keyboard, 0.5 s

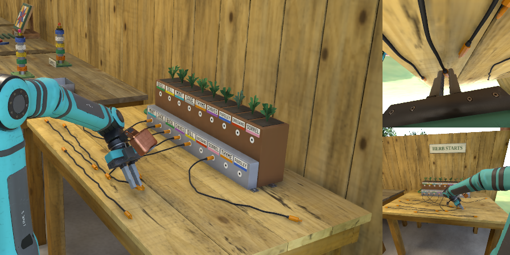R -145 685 1414, 45 75 -48, 72 0 69, 12. Base. Camera 1547, 2 32 95, 100 -5 0

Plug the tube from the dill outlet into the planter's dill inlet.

> d6 r50 w101 q14 x12
